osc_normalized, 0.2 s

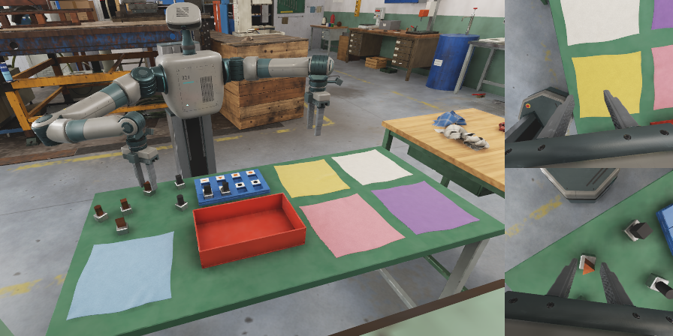R 458 -365 45, 0 0 -100, 79 61 0, 49. L 632 311 187, 0 0 -100, 97 -24 0, 63. Base. Camera 1463 -445 653, -76 41 -51, 49 87 -3

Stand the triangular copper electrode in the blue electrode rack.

[-0.001, 0.000, -0.005, 0.000, 0.000, 0.000, 0.23, 0.000, 0.000, 0.000, 0.000, 0.000, 0.000, 0.02, 0.000, 0.000, 0.000]
